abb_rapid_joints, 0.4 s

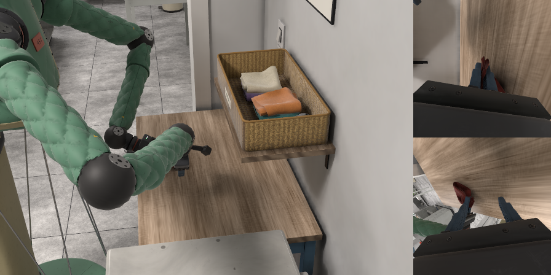R joints 65 56 -100 122 77 -40 62, 551 -117 910, -1 57 -82, 0 -82 -57, 71. L joints 55 34 -121 122 -31 -82 18, 513 23 826, 86 -25 -44, -42 13 -90, 7. Torso joints 856. Base. Camera 495 -1550 1871, 9 85 -52, 99 -12 -3
T_ROB_R: MoveAbsJ [64.5,56.0,-100.3,121.6,76.6,-39.5,61.6], vmax, fine, tool0;
T_ROB_R: g_MoveTo 70.6;
T_ROB_L: MoveAbsJ [54.7,34.4,-120.9,121.6,-31.0,-81.6,18.3], vmax, fine, tool0;
T_ROB_L: g_MoveTo 7.4;
Set_torso [856.3];
Set_base [0.0,0.0,0.0];

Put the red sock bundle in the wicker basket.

T_ROB_L: MoveAbsJ [54.7,34.4,-120.8,121.7,-30.9,-81.7,18.1], vmax, fine, tool0;
T_ROB_L: g_MoveTo 42.4;
